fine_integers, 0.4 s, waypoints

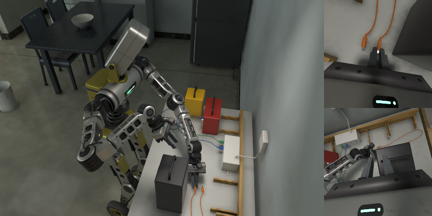R 451 -197 364, 56 12 -82, 20 -98 0, 26. L 548 -147 17, 24 -51 -82, -92 -39 -2, 8. Base. Camera 766 -923 1274, -34 67 -66, 90 43 -3
45103,-19750,36444,-29218,-2885,-9230,2574,54810,-14666,1732,22798,-15164,7266,775,0,0,0

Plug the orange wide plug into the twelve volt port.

45103,-19742,36448,-29217,-2886,-9231,3174,54807,-14664,2540,22803,-15165,7277,0,-1,-1,-4
